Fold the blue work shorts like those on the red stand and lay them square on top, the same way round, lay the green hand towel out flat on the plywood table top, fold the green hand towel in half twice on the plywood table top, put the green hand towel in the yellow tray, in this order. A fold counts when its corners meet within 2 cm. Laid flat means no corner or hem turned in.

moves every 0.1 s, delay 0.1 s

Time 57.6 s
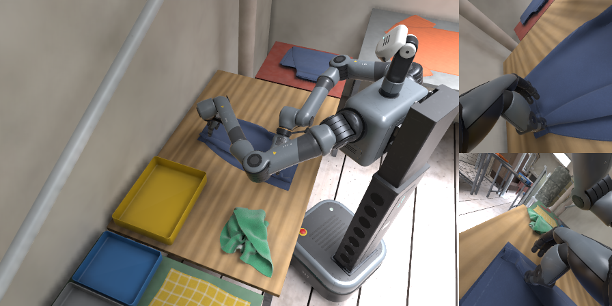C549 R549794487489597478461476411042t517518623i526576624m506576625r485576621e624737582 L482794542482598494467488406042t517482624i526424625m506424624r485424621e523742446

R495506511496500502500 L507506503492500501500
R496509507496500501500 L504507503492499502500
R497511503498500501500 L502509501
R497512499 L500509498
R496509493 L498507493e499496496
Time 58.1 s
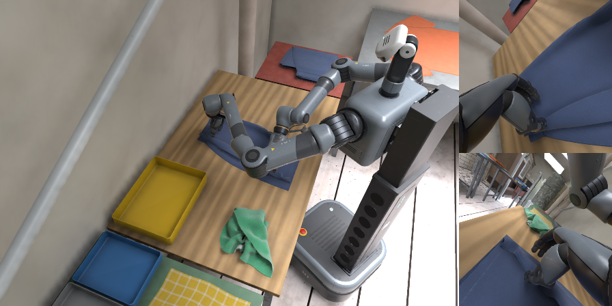C549 R547797491486595472462469413042t517518623i526576624m506576625r485576621e627742583 L484797543479596482468476408042t517482624i526424625m506424624r485424621e522742451

R496504489 L496504490e500496493
R495501489 L494501489
R495500489 L495500488
R494500489 L494499487
R495499488 L494499487
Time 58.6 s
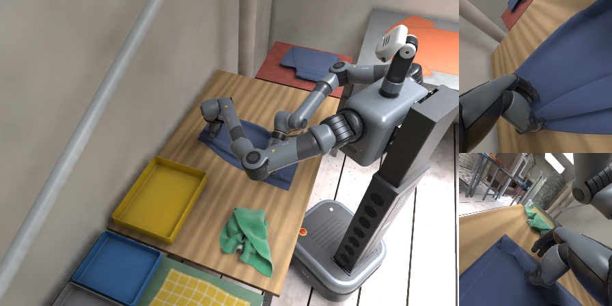C549 R544800487486595473462469413042t517518623i526576624m506576625r485576621e624743579 L482799538479596482468476408042t517482624i526424625m506424624r485424621e523741447

R495499488e492497491 L494499488
R495499488e492497491 L495500488499500500500
R495499489 L494499488
R495500489 L494499487
R494499488e492497490 L494499487
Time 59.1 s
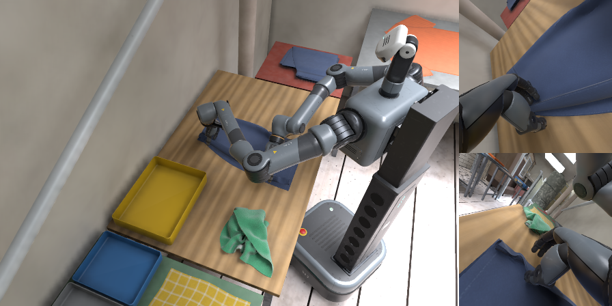C549 R541800480486595473462469413042t517518623i526576624m506576625r485576621e620743573 L479799531479596482468475408042t517482624i526424625m506424624r485424621e523739443

R494499487e490493489 L495499488
R495499487e490490490 L495499488
R495499488e491492490 L494499488
R494497488e492496489 L494498488
R494497488e494498489 L495497488
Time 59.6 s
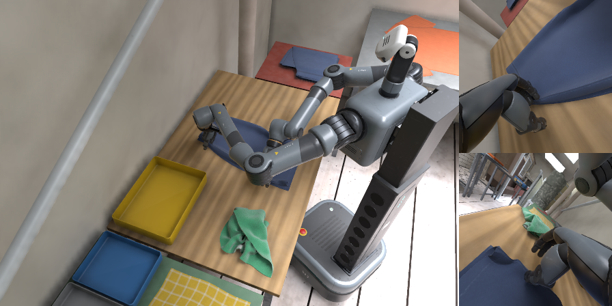C549 R538799474486595473462469413042t517518623i526576624m506576625r485576621e615739568 L475798524479596481468475408042t517482624i526424625m506424624r485424621e524737439

R495496489e495499490 L495496488
R495496489e495499490 L494495488
R495495491e495498491 L495494489
R496493491e496496493 L495493490500501500500
R497492493e495494494 L496492491
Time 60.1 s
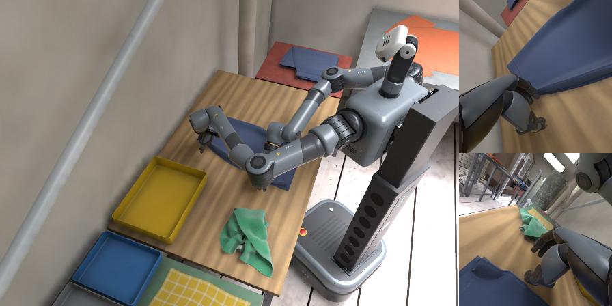C549 R535797468486595473462469413042t517518623i526576624m506576625r485576621e612739562 L472796518479596481468476408042t517482624i526424625m506424624r485424621e524734436

R498492494e495490496 L497492493500500500500
R499493496e495489497 L498493495
R499495498e496490498 L499496496
Re498495499 L500498498
hold
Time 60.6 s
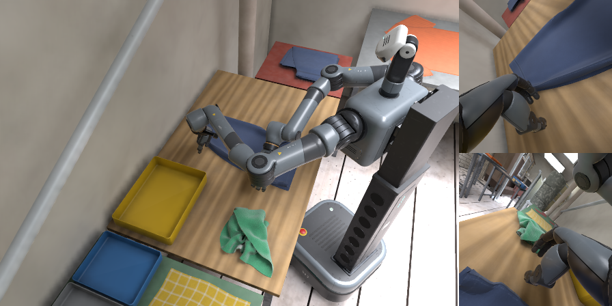C549 R533794465486595473462469413042t517518623i526576624m506576625r485576621e609734560 L470793514479596482468476409042t517482624i526424625m506424624r485424621e525732434

hold
hold
R501497501500501499500t500502500m500499500r500498500 L500498499501498500500t500498500i500502500r500502500
R503493504500503498500t500507499i500498500m500498499 L500495499502495500500t500492499i500505499m500502500
R504490507501505498500t500502500i500499500m500498500r500498500 L500493498504492500500t500497500i500502500m500501500
R506487511502506497500t500504500i500498500 L500492496505489500500t500492499i500505500m500503500
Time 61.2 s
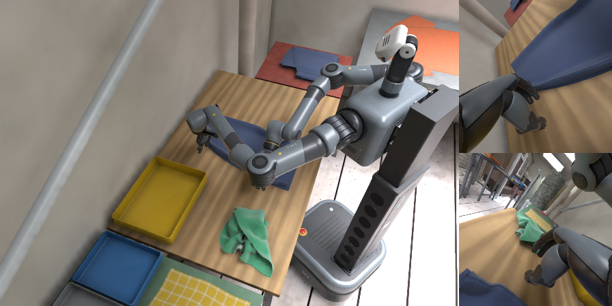C549 R534792466487595473460470414039t517520623i526575624m506575625r485575621e609732562 L470792514480596482471477407038t517480623i526426625m506424624r485425621e525731433

R507485514502507497500t500509499i500495500m500497500e503479516 L501491495506487501500t500503500i500499500m500501500
R509485518503507497500t500498500i500499500m500499500 L501491496507486501500
R510486520503507496500 L502491497507486500500e507482486
R511487522502508496500m500501500 L503491497507486500500e508481486
R512488525502510496500 L504492497506486500500e508483487
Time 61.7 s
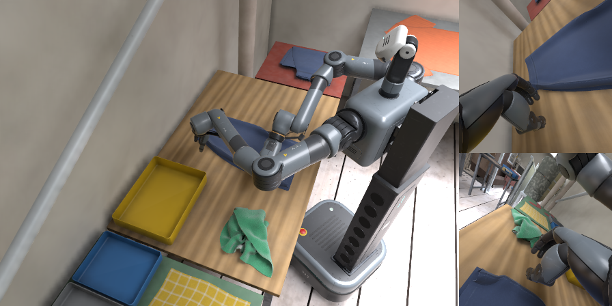C549 R538785474489597479447476418034t517522623i526573624m506573625r485574621e612723570 L471787512483598489494488401036t517479623i526426624m506426624r485426621e529724425

R514490527502512496500 L504494498505486499500e508485489
R516491531502513496500 L505494499504487498500e506484493
R517492536502514496500 L506495499504487498500e506487493
R519492540502515496500 L507496499504487498500e507490492
R520492541502515497500 L507495498504488498500
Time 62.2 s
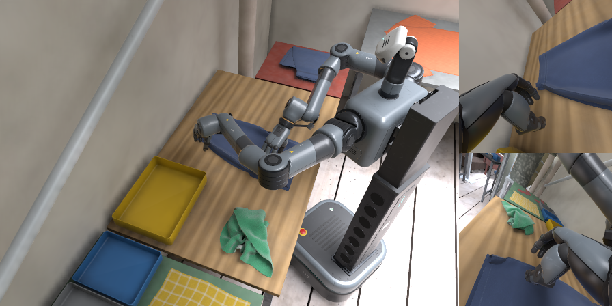C549 R546779490492598484429483432038t517520623i526573624m506574625r485574621e622723584 L473784511488599494520497402037t517480623i526426624m506426624r485426621e533716419

R521494541502514497500 L508496498503489498500
R521494542502513496500 L508496499503488498500
R521495542502513496500 L507497499503488498500
R521496542502514496500 L507497498503488498500
R521497542503514496500 L508497498504488498500
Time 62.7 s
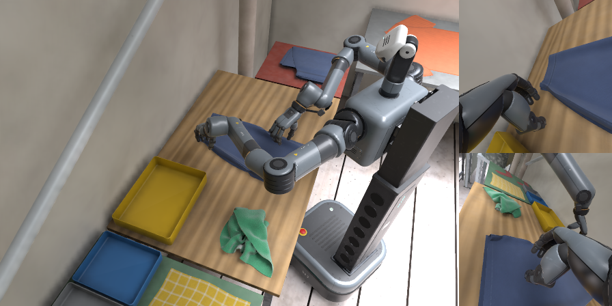C549 R558776512494599489412489453038t517520623i526573624m506574625r485574621e641722598 L477782510492600498541501409037t517480623i526426624m506426624r485426621e536716415

R521498542503514496500 L507498498504488499500
R520499540502515497500e535493512 L506499499502489499500
R520500539502516498500e535492510 L506499499501491498500
R519500538501516498500e536495508 L506499499500493499500
R518501535501515498500 L505499499500494499500
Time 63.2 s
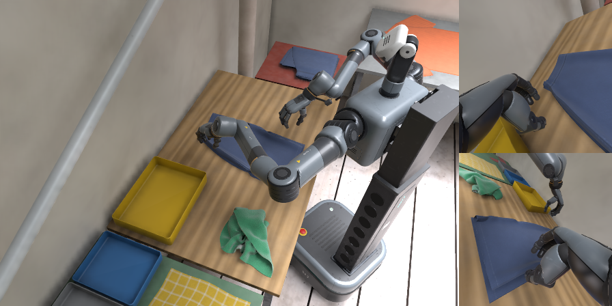C549 R570774534496600494402495479038t517520623i526573624m506574625r485574621e661719606 L481780510496600502560504420037t517480623i526426624m506426624r485426621e540721411

R514500525501511498500 L504498500500496500500
R509501515501506499500 L502499500500498500500
R504500507501503500500e510526498 L501500499500498500500
R503500507501503500500e513565491
R505500511500505499500e515582481 L502500500500499499500
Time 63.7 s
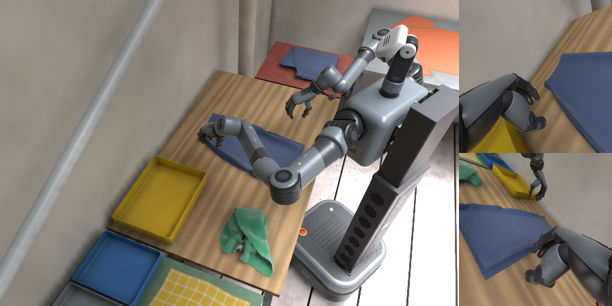C549 R576774546497600495400497497038t517520623i526573624m506574625r485574621e673723607 L483780509496600502565504424037t517480623i526426624m506426624r485426621e541722410

R507500514500506499500e514573475 L503499500500498499500
R508500515501506500500e512565469 L502499500500498500500
R510500520501509500500e511573454 L503500499500497500500
R514500527501513499500e509573441 L504500499500495499500
R518501532501515498500e506559438 L504500499499495499500
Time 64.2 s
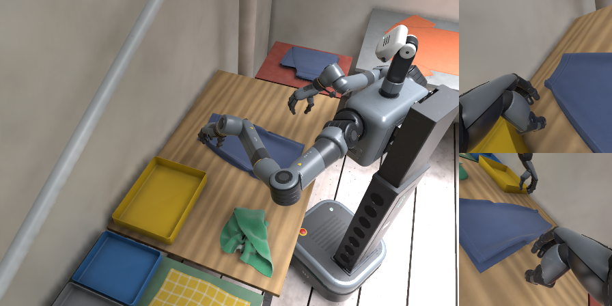C549 R580774553497600496400497508038t517520623i526573624m506574625r485574621e681763591 L484780509497600502568504427037t517480623i526426624m506426624r485426621e541723409

R520501533502516498500e503542446 L504499500499495499500
R519501533502516498500e502528458 L505499500500494499500
R519501533502516498500e502517470 L505499500500494499500
R518500532502516498500e504510482 L504500500500494500500
R518500531501516499500e506504491 L503500500500494500500
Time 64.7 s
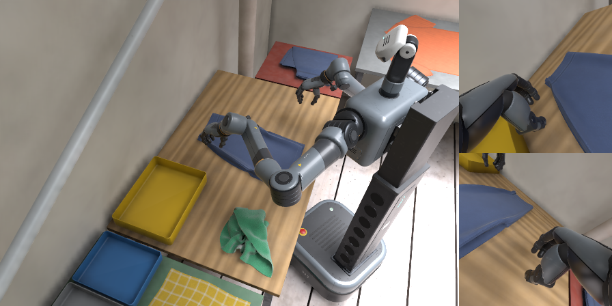C549 R591775571499600497407500536038t517520623i526573624m506574625r485574621e683784565 L486779509499600501576502435037t517480623i526426624m506426624r485426621e541723409

R516500528501515499500 L503500500500495499500
R514499525502513499500 L503500500499495499500
R511500519501511499500 L503500500499496499500
R508500514501508499500 L502499500500497500500
R505500508501504499500
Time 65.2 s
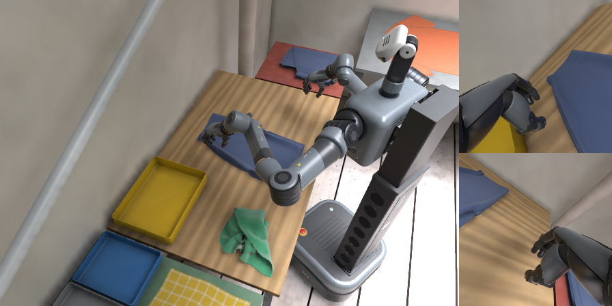C549 R599775585500600499419500559038t517520623i526573624m506574625r485574621e687785562 L488779509500600500582500442037t517480623i526426624m506426624r485426621e541723410

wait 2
R500500500500500500500
hold
L500500501
L500500502 B500500501
R499500499 B499500502
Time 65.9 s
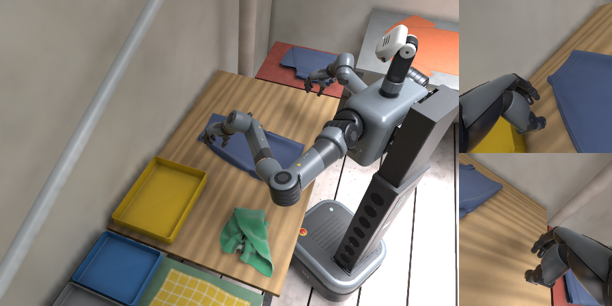C549 R601775587501600500422501562038t517520623i526573624m506574625r485574621e687785563 L488779509499600500582501443037t517480623i526426624m506426624r485426621e541724410

R498500499 L499500502 B498500504
R498499499 L499500503500501499500 B498500505
R498499498500499500500 L499500504 B498500506
R498500499 L499500506e494492505 B498500507
L499499508500501501500 B498500508
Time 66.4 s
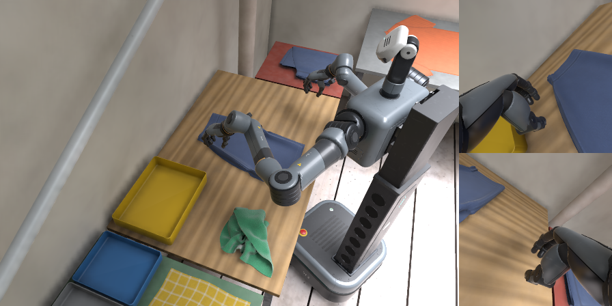C549 R599774585501600500420501561038t517520623i526573624m506574625r485574621e686785563 L488779508500600500583500444037t517480623i526426624m506426624r485426621e541722409

R499500500 L500500509 B497500508
L500500511500502500500 B496500509
R499500499 L499499513 B496500510
R499500499500499500500 L499499513500502500500 B496500511
R498500499 L498499514e491496510 B496500511
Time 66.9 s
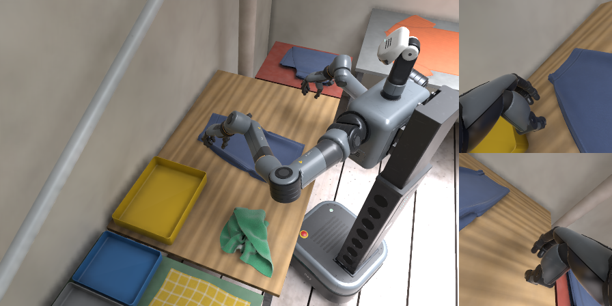C549 R596775582501600500418501558038t517520623i526573624m506574625r485574621e683785563 L488779507500600500583500444037t517480623i526426624m506426624r485426621e540717409

L498500515501502500500e491500510 B495500512
R499499499 L498499515501502500500e491502510 B495500513
R499500499 L498499515500502500500e491508509 B495500514
R499500499 L498500517500502500500 B495500515
R499500500500499500500 L498501520500503500500 B494500515
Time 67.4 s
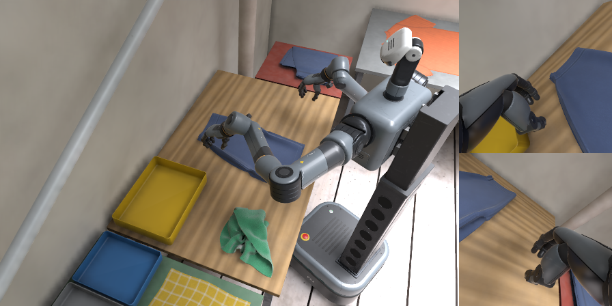C549 R593774577501600500415501553038t517520623i526573624m506574625r485574621e681785563 L487779505500600500584500445037t517480623i526426624m506426624r485426621e540717408

R499499499 L498499521500503500500 B494500515
R500500499 L499500521501503500500 B494500516
L499500521501503500500e490515515 B494500517
R499500500 L498500522500503500500e490511515 B494500517
R499500499 L498499523500503500500 B493500517
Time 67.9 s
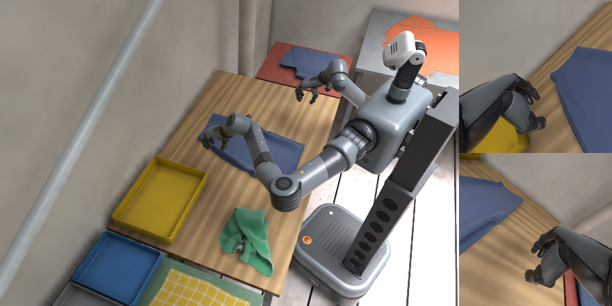C549 R589774571501600500412501547038t517520623i526573624m506574625r485574621e677785563 L487780505500600500584500446037t517480623i526426624m506426624r485426621e541727406

L499500524500503500500 B493500518
L499500524500504501500 B493500518
R499500500 L498500524500504500500 B493500518
R499500500 L498500525500504500500 B493500518
L498500525501503500500 B493500518
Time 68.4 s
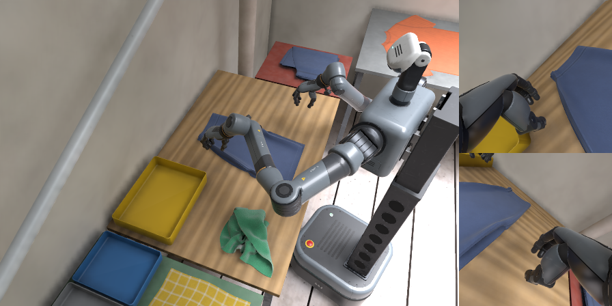C549 R585774564501600500409501541038t517520623i526573624m506574625r485574621e674784562 L487779504500600500584500445037t517480623i526426624m506426624r485426621e543734407

L498500525501503500500 B493500518
L499500525500504500500 B493500518
L499499525500504501500 B493500518
L498499525500503501500 B494500518
L499500525500503500500 B494500518
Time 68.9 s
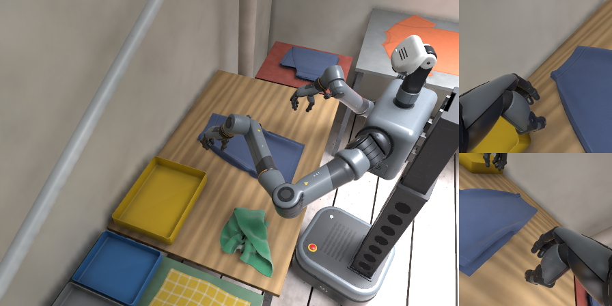C549 R582774557501600500406501535038t517520623i526573624m506574625r485574621e671784561 L487779504500600500584500445037t517480623i526426624m506426624r485426621e545739408

L499500525500504500500 B493500518
L499500524500504500500 B493500517
R501500500 L499499524501503500500 B494500517
L499500524501503500500e493500519 B494500516
R500500501 L498500524500504500500 B494500516
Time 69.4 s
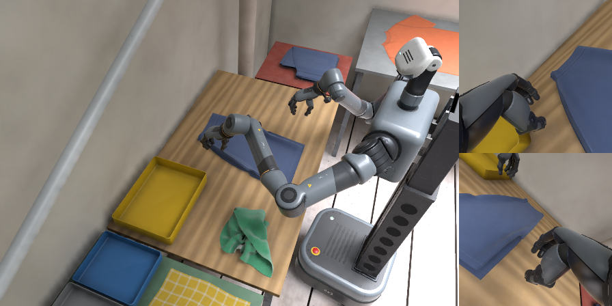C549 R580774550501600500404501529038t517520623i526573624m506574625r485574621e668784559 L487779505500600500584500445037t517480623i526426624m506426624r485426621e548742411

R501500501 L499500523500504500500 B494500516
L500500522500503500500 B494500515
L499500521500503501500 B494500514
R501500501 L499499521500503501500 B495500513
L500500520500503500500 B495500513
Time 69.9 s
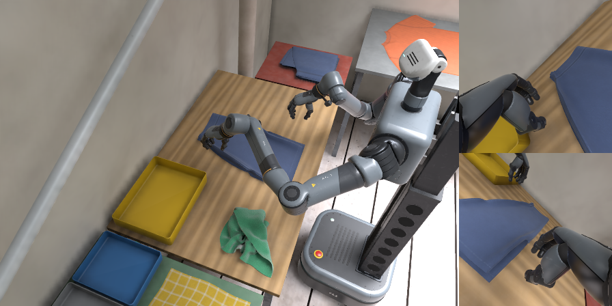C549 R578775544501600500403501523038t517520623i526573624m506574625r485574621e666784558 L487779505500600500583500445037t517480623i526426624m506426624r485426621e551742413

R501500501 L499500519501502500500 B495500512
R501500501500501500500 L499500517501502500500 B496500512
R502499501 L500499516500503500500 B496500511
R501500501 L500500516 B496500510
R501500502 L500500515500502500500 B497500508
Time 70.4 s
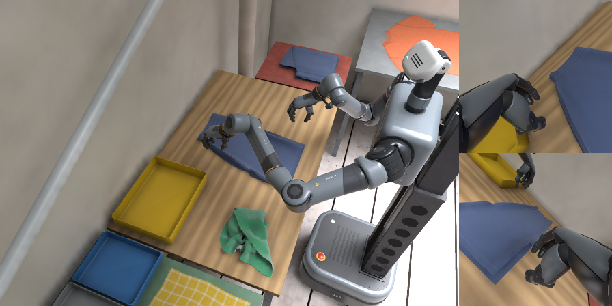C549 R577774539501600500402501520038t517520623i526573624m506574625r485574621e665784557 L487779506500600500583500444037t517480623i526426624m506426624r485426621e554743415

R501500502 L500500514500502501500 B497500507
R501500502500501500500 L500500513500502501500 B497500507
L501500511500502500500 B498500506
L500499508 B499500505
R501500501 L500500508501501500500 B499500504
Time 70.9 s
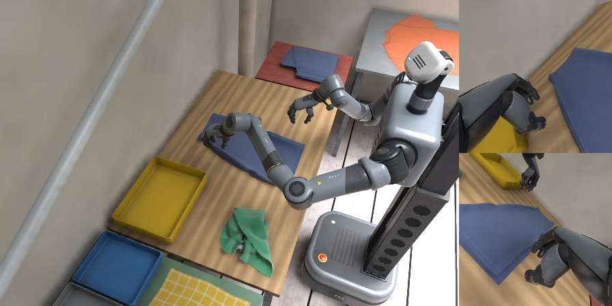C549 R577774537501600500402501518038t517520623i526573624m506574625r485574621e665784557 L488779508500600500583500444037t517480623i526426624m506426624r485426621e556742417

R501500502 L500500507 B498500503
R502500502 L501500505500501500500 B499500502
R502499501500501500500 L501499504
R501500501 L501500504
R500500501 L500501503
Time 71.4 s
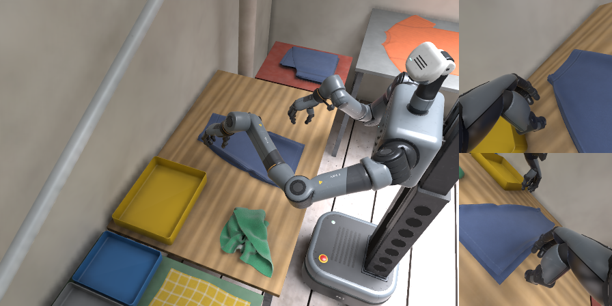C549 R578774536501600500402501517038t517520623i526573624m506574625r485574621e665784556 L488779509500600500582500443037t517480623i526426624m506426624r485426621e556742419

R501500501 L500500502
hold
hold
hold
R500501501499498501500
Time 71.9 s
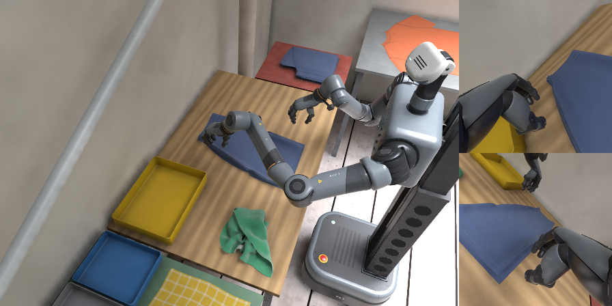C549 R578774537501600500402501518038t517520623i526573624m506574625r485574621e665784556 L488779510500600500582500443037t517480623i526426624m506426624r485426621e556742420

R501502502499495501500
R503504504498492501500e511506488
R503506505498489502500e513511476
R503507505497487503500e513511474
R503507505497487503500e513507482
